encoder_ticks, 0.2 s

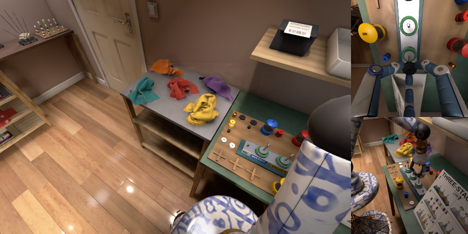R joints -25 29 -59 102 27 65 -12, 470 -151 151, 0 -1 -100, 86 -51 0, 28, tips 0 -22 146, 18 10 146, -20 11 146. Torso joints 464. Base. Camera 4 192 682, 53 34 -78, 54 -84 0
1765,2373,1378,3208,2350,2786,1911,28,0,-22,146,18,10,146,-20,11,146,464,0,0,2048

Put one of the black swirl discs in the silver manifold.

1759,2384,1371,3219,2365,2776,1900,13,0,-16,144,11,7,143,-13,6,143,463,0,0,2048
